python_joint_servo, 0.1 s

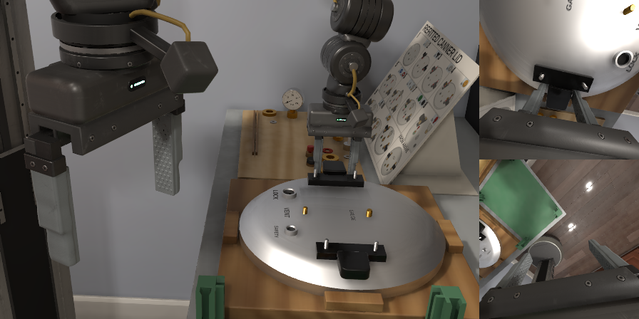R joints 100 44 -113 105 -72 3 150, 502 -329 335, 0 0 -100, 0 -100 0, 110. L joints 71 36 -121 90 -47 -15 -100, 449 307 90, 0 0 -100, -89 -46 0, 51. Torso joints 946. Base. Camera 777 -625 567, -45 78 -43, 86 50 2
right.servo_j([1.747, 0.768, -1.979, 1.839, -1.263, 0.048, 2.623])
right.gripper.move(0.110)
left.servo_j([1.241, 0.635, -2.112, 1.575, -0.825, -0.266, -1.748])
left.gripper.move(0.051)
torso.move(0.946)
base.move(0.000, 0.000, 0.000)

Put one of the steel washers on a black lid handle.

left.servo_j([1.247, 0.639, -2.111, 1.586, -0.831, -0.267, -1.743])
left.gripper.move(0.057)
